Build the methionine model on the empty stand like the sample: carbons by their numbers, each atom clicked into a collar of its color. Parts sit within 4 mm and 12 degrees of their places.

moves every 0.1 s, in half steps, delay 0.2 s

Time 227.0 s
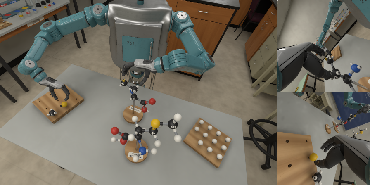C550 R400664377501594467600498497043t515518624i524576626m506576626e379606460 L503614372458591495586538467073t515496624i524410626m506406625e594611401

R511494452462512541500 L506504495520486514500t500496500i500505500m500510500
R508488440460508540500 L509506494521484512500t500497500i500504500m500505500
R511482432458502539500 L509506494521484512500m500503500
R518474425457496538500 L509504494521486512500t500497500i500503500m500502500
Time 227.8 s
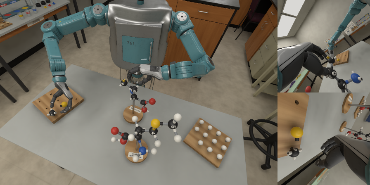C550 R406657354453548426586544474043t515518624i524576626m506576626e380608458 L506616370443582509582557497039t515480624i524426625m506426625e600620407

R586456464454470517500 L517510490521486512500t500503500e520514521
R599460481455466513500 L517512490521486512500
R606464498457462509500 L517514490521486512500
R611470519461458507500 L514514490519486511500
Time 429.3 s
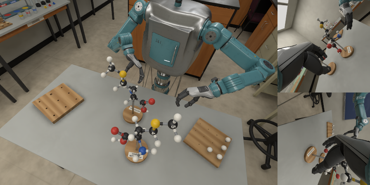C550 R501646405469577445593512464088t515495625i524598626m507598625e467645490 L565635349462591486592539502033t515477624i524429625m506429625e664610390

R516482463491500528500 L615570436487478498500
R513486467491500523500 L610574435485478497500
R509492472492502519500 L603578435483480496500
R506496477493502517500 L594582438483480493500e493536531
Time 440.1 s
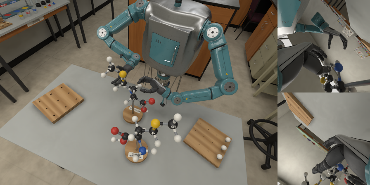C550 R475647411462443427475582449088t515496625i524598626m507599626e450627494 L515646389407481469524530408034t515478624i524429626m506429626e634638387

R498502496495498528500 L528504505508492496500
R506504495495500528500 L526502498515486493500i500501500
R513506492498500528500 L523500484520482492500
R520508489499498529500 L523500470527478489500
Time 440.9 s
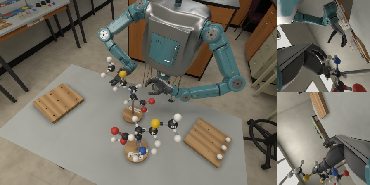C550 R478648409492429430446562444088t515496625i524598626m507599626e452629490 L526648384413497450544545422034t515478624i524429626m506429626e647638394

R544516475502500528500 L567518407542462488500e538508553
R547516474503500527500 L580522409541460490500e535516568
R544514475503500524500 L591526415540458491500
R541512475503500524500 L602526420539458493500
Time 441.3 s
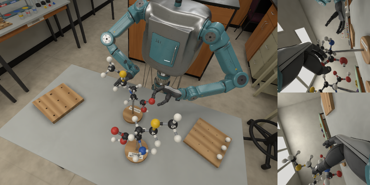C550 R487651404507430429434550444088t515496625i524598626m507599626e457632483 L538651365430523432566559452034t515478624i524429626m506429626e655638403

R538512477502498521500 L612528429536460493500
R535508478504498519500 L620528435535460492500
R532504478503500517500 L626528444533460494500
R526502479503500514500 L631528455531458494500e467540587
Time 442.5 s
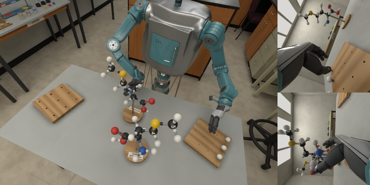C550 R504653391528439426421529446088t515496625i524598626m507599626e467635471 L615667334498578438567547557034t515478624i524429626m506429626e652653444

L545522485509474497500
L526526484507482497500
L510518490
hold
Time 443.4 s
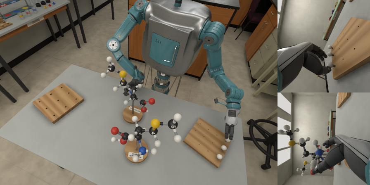C550 R504653391528439426421529446088t515496625i524598626m507599626e467635471 L633673331517585450549537579034t515478624i524429626m506429626e646657443

R510478475 L507526483
R509482477 L505522486
R506490487 L503514492
hold
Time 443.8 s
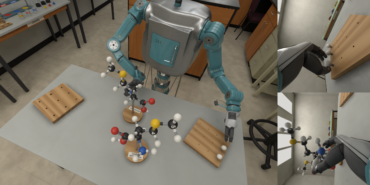C550 R505650388529438427421527445088t515496625i524598626m507599626e468634469 L634676329517585450549537579034t515478624i524429626m506429626e646657441

hold
hold
R499498497t500504500i500495500m500495500 L499502497t500495500i500506500m500505500
R501496496t500509500i500490500m500489500 L499504497t500490500
Rt500510500i500489500m500488500 L499504497t500495500i500507500m500505500
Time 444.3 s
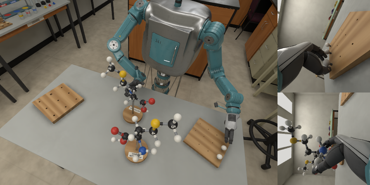C550 R506649387529438427421527445088t515496625i524598626m507599626e469634468 L634678328517585450549537579034t515478624i524429626m506429626e646657441

Rt500508500i500496500m500495500 Lt500496500i500505500m500506500
Rt500502500i499500500m500499499 Lt500500499i500502499m500501499
Rt500514501i499494501m500493499 L502500501t500495499i499502499m500501499
Rt501529499i499486500m500485498
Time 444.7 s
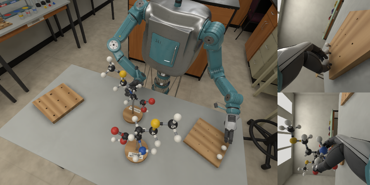C550 R506648386529438427421528445074t515502625i524591625m507591626e469634468 L634679327517585449549537579021t515472625i524436626m506436626e646657440

Rt502539496i499480500m499480498 Lt501494499i500502500m500502500
Ri499481499m499481497 Li500503499
Rt502538494i498479499m500479497 Li500504499m500503499
Lt500495499
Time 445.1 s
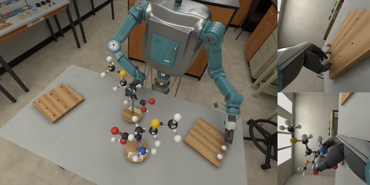C550 R506648386529438427421527445070t515505625i524590626m506590625e469634468 L634679328517585450549537579020t515470624i524436626m506435625e646657440

Rt502538494
hold
hold
hold
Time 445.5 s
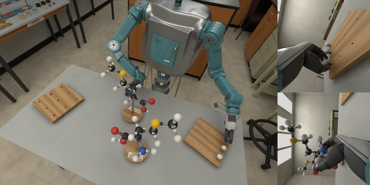C550 R506648386529438427421527445070t515505625i524589626m506590625e469634468 L634679328517585450549537579019t515470624i524437625m506436625e646657440

hold
Rt501538494
hold
Lt501494498
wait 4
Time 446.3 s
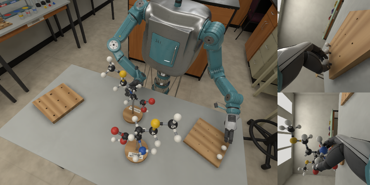C550 R506648386529438427421528445070t515505625i524589626m506590625e469634468 L634679328517585450549537579019t515470624i524437625m506436625e646657440

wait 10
Rt501529497i498485499m500484498 L498476499
Rt500510500i499495500m500495500 L494452498497504501500
Rt500499500i500501500m500501500 L477442491489512502500e511494491
Rt500499500i500501500m500501500 L454444485479520502500
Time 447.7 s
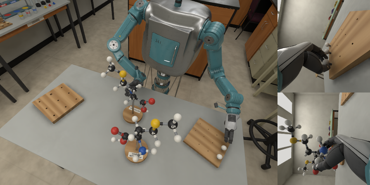C550 R506648386529438427421528445070t515505625i524589626m506590625e469634468 L634677328517585450549537579019t515470624i524437625m506436625e646657440

Rt500499500i500502500m500502500 L422444483473526503500
Rt500499500i500502500m500502500 L394444485471528504500
Rt500495500i500505500m500506500 L379446489469528506500
R500502500t500494500i500506500m500506500 L373450497470528508500t500494499i499504499
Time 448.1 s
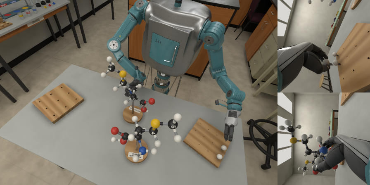C550 R506648386529438427421527445075t515502625i524592626m506592625e469634468 L624665325508578438558547567019t515470624i524437625m506436625e648655438

R497506505t500496500i500504500m500504500 L373452507472526509500t500493499m500503499
R495508511t500498500 L373452514472526509500
R493512514i499500500 L374452524472524509500t501492498e469512488
R494512515 L377452534470524511500e468512490
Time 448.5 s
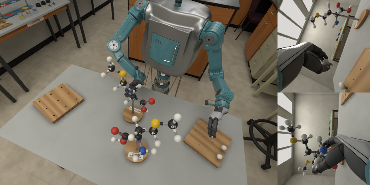C550 R506649386529438427421527445087t515496625i524598626m506598625e469634468 L598654323491563423565562543019t515470624i524437625m506436625e644657434

R495512514 L380452543472524512500
R495512514e498500503 L383454553472524512500
R491512516 L388452563473524515500
R487510518501500498500 L394454572473524515500
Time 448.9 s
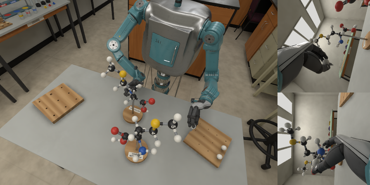C550 R505651389529438427421527445087t515496625i524598626m506598625e468635470 L571643330473544415566573518019t515470624i524437625m506436625e637660432

R481504524502500497500 L401456580474522516500
R474496523503500495500 L405458588473522518500
R468486524 L411462597472524519500
R466480528 L419468602474526521500
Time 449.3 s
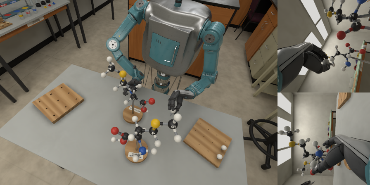C550 R503653393529439426421529446087t515496625i524598626m506598625e466635473 L548632345456524414558581492019t515470624i524437625m506436625e633661431

R465470529 L427474605474526523500
R465462529498500499500 L432480601474526523500
R467460526e465466522 L441492581477524523500e490492447
R472462522499500502500 L452504552481522521500
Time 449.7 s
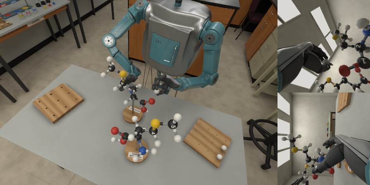C550 R496649399528439426422531446087t515496625i524598626m506598625e459630478 L530624366440499420542585468019t515470624i524437625m506436625e632661428

R479464520497500505500 L460514516487516515500
R483468517497500505500 L464516492492510509500
R490480510498500503500 L478510490
hold
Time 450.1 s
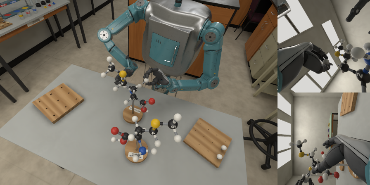C550 R490641404528439426421529446087t515496625i524598626m506598625e452624483 L520623378431479431523584451019t515470624i524437625m506436625e628660418

R500500500 L498500499
hold
hold
hold
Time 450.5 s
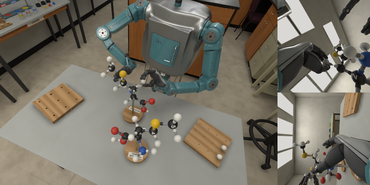C550 R489638405529439427421528445087t515496625i524598626m506598625e450622485 L517624377430477433521584449019t515470624i524437625m506436625e626659415

hold
L499502497499500502500
L495504497
L495504497
L497502498
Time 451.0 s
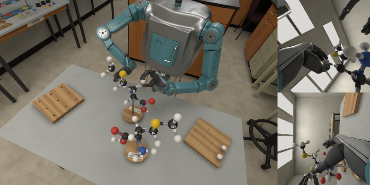C550 R488638405529438427421528445087t515496625i524598626m506598625e450622485 L516625377430477433521584449019t515470624i524437625m506436625e625659415

L497502498
L495502497
L493502495
L492504494
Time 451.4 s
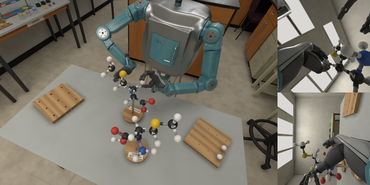C550 R489638405529438427421528445087t515496625i524598626m506598625e450622485 L515625376430476433520584449019t515470624i524437625m506436625e624659414

hold
hold
hold
R500500500
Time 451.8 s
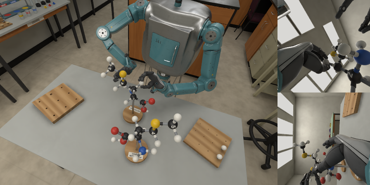C550 R489638405529438427421528445087t515496625i524598626m506598625e450622485 L514626376430476433520584449019t515470624i524437625m506436625e623659414

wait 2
R483484500489492495500 Lt500496499i500502499m500502499
R463466501478482490500 Lt499500500i500501500m500501500
R446444497471472482500 Lt500501500i500499500m500499500
R444426493469466474500e474450513 Lt500502500i500498500m500498500
R445410488473464465500e475444512 Lt500502500i500497500m500497500
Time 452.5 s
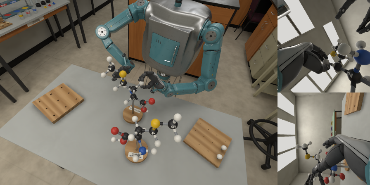C550 R485635406531432434425526439087t515496625i524598626m506598625e449620486 L514626376430476433520584449020t515470624i524436625m506435625e623659414

R451400486478466458500e477444516 Lt500503500i500497500m500497500
R457394485485468451500e479446520 Lt500505500i500494500m500495500
R464394482492470448500e481444521
R469396481496474446500 L507502505t500503500m500498500
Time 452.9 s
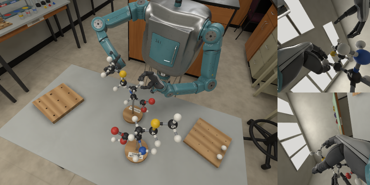C550 R474616405526414456449527418087t515496625i524598626m506598625e443609489 L514626375430476433520584449025t515473624i524433626m506432625e623659414

R475398480500476444500 L512504511
R478400480503478443500 L516504516
R481402482505482443500e493444514 L516504516
R484408481508484442500 L515504513
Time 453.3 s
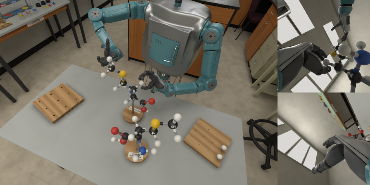C550 R466594401499407462479537409087t515496625i524598626m506598625e440599494 L515626376430476433520584449033t515477624i524429625m506429625e624660414

R486412481511486442500 L515506513
R488416482511490442500 L516508511502498497500
R491420482511492442500 L519512508506496492500
R494424481512492440500e508434491 L522514500510494490500
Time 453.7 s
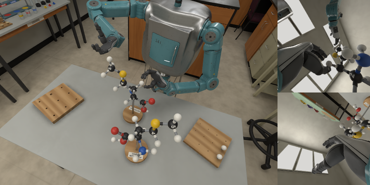C550 R461575397466417456507544411087t515496625i524598626m506598625e439588497 L519627380430476433520584449033t515477624i524429625m506429625e628660417

R495428482512494440500 L523520492511492488500
R494432484512496440500 L528524481514492487500
R495436482512498440500 L534530472515492486500
R498442482513500439500 L541536462517490483500
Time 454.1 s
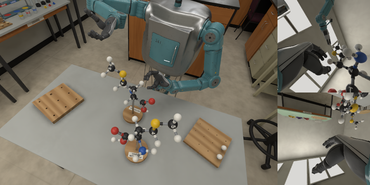C550 R458559393438441448531542415087t515496625i524598626m506598625e441575496 L523631380431485429528585455033t515477624i524429625m506429625e633660422

R503448482513502439500 L546540454518488481500
R504454483512504440500 L551542450520488482500
R505460482512506440500 L553542449519488484500
R509468480512508440500 L555540448519488484500
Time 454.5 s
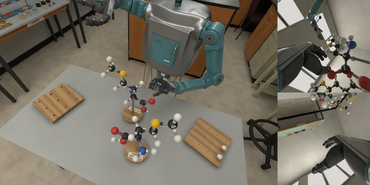C550 R457548389420477444548532418087t515496625i524598626m506598625e445564492 L531638372436502424541585467033t515477624i524429625m506429625e640658427

R512474479511510442500e533462462 L555540448517488485500
R516480480509510441500e536464462 L559538451517488485500
R519486479509512441500 L560536452517488485500
R522494476508516442500 L564534454519488486500
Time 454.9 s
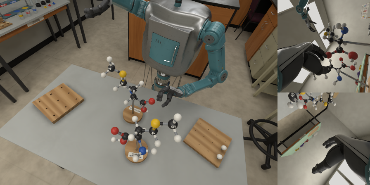C550 R459542385416517449554517417087t515496625i524598626m506598625e451555484 L543648361443519420553583482033t515477624i524429625m506429625e646655430

R525500474509518445500 L566532453518488488500
R530510474509520445500 L567530456518488488500
R534518472507522444500 L568528457518488488500
R539528471507524444500 L570526459516488487500
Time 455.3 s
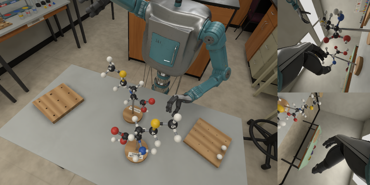C550 R464542381426554460548500412087t515496625i524598626m506598625e459550475 L556655351452535419562579497033t515477624i524429625m506429625e652653432

R543538469508526447500 L573524461516488487500
R550548466508528450500 L574522464518488488500
R554556467508530450500 L576520465518488491500
R557568467507534451500 L577516466517488490500
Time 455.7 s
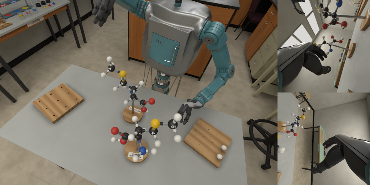C550 R473548375448581475529489405087t515496625i524598626m506598625e467550465 L571661342463549421568572512033t515477624i524429625m506429625e657649433

R557578467509538455500e528522463 L579514467518486488500
R559588468510542458500e528526463 L580512468518486488500e512490511
R558594472510546461500e526532462 L583510472518486491500e512490508
R554604479513548467500e525538464 L581506474518486491500e514488505
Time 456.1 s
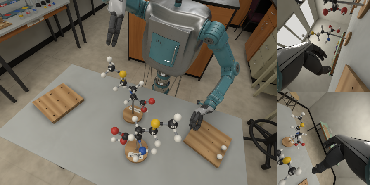C550 R485563369475596490501490401087t515496625i524598626m506598625e474554456 L588665335474561425572564527033t515477624i524429625m506429625e662644433

R547608484515550471500e527532468 L581502474518484491500e512488501
R540608491517552475500e530518474 L579500474518484491500
R533608498519554479500e533514477 L573502475518484491500
R524602504521552483500 L565502477518484491500
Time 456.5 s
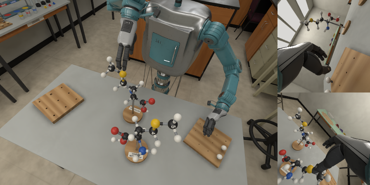C550 R498584364498600503467502406087t515496625i524598626m506598625e479561449 L605667329485572432572554543033t515477624i524429625m506429625e666641433

R518594510524548487500 L555504477516486491500
R512578511522540489500 L542508478515488493500
R508564513518534491500 L529516479512488494500
R506552512515526493500 L516520480508490496500
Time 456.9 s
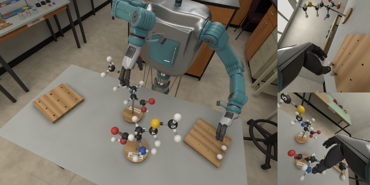C550 R504605366515598516436522426087t515496625i524598626m506598625e486566444 L620668325497581441570544556033t515477624i524429625m506429625e667640431

R505546511511518495500 L507522483506494499500
R504528508 L502516490
hold
hold
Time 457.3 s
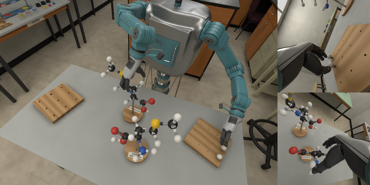C550 R506617368524594523425533443087t515496625i524598626m506598625e490573441 L624672321503585447567537564033t515477624i524429625m506429625e665641427

hold
hold
R504514505499500502500 L500508493
R509528511498500503500 L500518486
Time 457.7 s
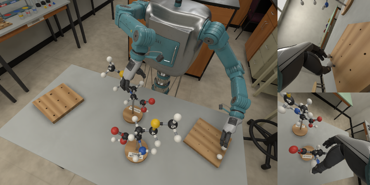C550 R506618369524594523424533444087t515496625i524598626m506598625e489573441 L624673320503585447567537564033t515477624i524429625m506429625e665641427

R510532510 L500522483
R508526506 L500522486
R505516503 L501514491
hold
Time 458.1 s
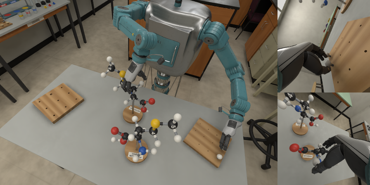C550 R507624370523595522424532444087t515496625i524598626m506598625e486575441 L624676318503585447567537564033t515477624i524429625m506429625e664641425

hold
hold
R500502500t500503500i500495500m500494500 L500504500t500495500i500505500m500505500
R500506500t500509500i500489500m500489500 L499506497
Rt500510499i500489500m500489500 Li500506500m500505500
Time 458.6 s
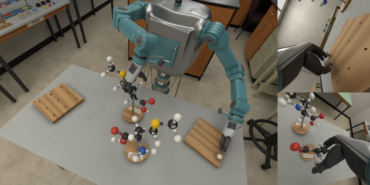C550 R508625371523595522424532444087t515496625i524598626m506598625e486576441 L624678317503585447567537564033t515477624i524429625m506429625e664641424

Rt500508499i500501500m500495500 Lt500496500i500506500m500505500
Rt500505501i500498501 Lt500496500i500505500m500505500
Rt501519501i499490500m500491499
Rt502533499i499481500m500483498 Lm500501499
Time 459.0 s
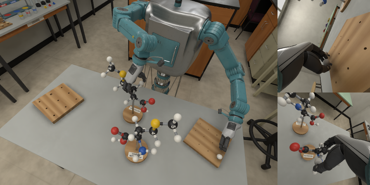C550 R508626371523595522424532444075t515502624i524592626m506591625e486576441 L624678316503585447567537564021t515472624i524436626m506436625e664641423

Rt502538496i499480499m500480497 Lt501493498i499503499m500502499
R502500501t502539494i498479498m500479496 Lt501492498
Ri498479498 Lt501491498i499505499m500504499
hold
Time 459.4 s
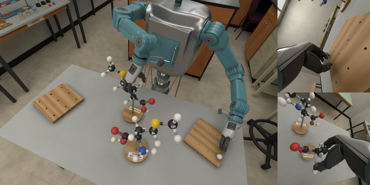C550 R508626371523595522424532444070t515504625i525590626m506589625e486576441 L624678316503585447567537564019t515471624i524437626m506436625e664641423

Lm500505498
hold
hold
hold
hold
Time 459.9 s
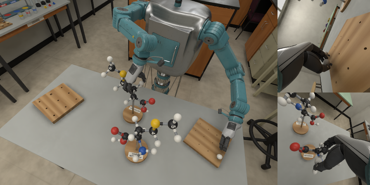C550 R508626371523595522424532444070t515504625i525589625m505589625e486576441 L624678316503585447567537564019t515470624i524437626m506437625e664641423

hold
hold
hold
hold
hold
hold
Rt503538495
Ri497479499
Rm501480497
Rt503539494
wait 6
Rt501524499i498487500m500488499 L499476502i499505498m500503499
Rt500504500i500498500m500498500 L495450504503500502500
Rt500499500i500501500m500501500 L481434516511504505500
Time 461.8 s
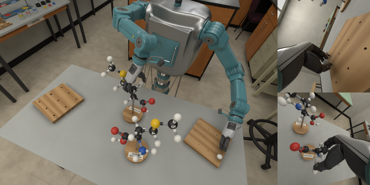C550 R508626371523595522424532444070t515504625i524589626m506589625e486576441 L624678317503585447567537564019t515471624i524437626m506437625e664641423

Rt500499500i500501500m500501500 L463430533520508506500
Rt500498500i500501500m500501500 L434426547528510509500
Rt500498500i500502500m500502500 L412426553531510512500
Rt500494500i500506500m501507500 L398430553530510513500
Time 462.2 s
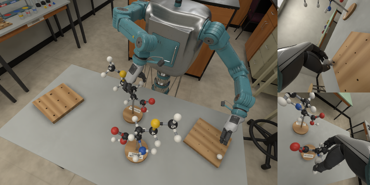C550 R508626371523595522424532444075t515502625i524592625m505592625e486576441 L619664322498590456568533565019t515471624i524437625m506437625e667637422

R500498500i499507500m501508500 L390434550530510513500
R497490498i499504500m501505500 L385438547533510513500
R493480495m500501500 L381442542533510513500
R493474493i500499500 L380446536530510513500e462464411
